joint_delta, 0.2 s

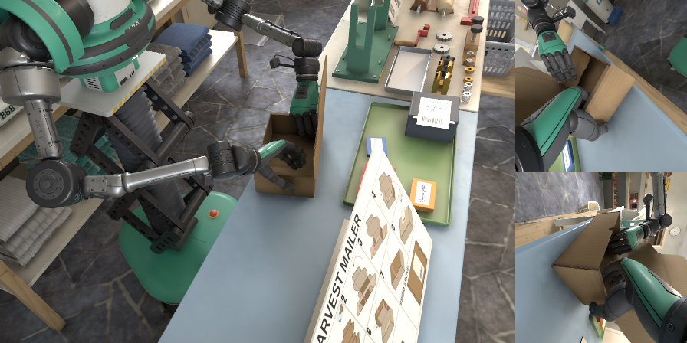R joints 29 40 -40 96 -103 43 86, 537 -97 53, 68 15 -72, -18 98 3, 51, tips 15 15 124, 21 82 125, 4 80 125, -13 80 122, -27 82 109. L joints 37 33 -41 87 71 -66 -72, 509 108 20, 28 2 -96, 6 100 3, 13, tips 15 -33 125, 21 -61 125, 4 -60 125, -12 -61 121, -27 -64 109. Torso joints 334. Base. Camera 778 -721 784, -32 61 -73, 92 38 -9

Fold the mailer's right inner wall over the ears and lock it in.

R524488486477489533524493t500505500i501500500m500495500r500495500l500493500 L499498497494496503497502t500500500i500496501m500500500r500501500l500500500 B500500500
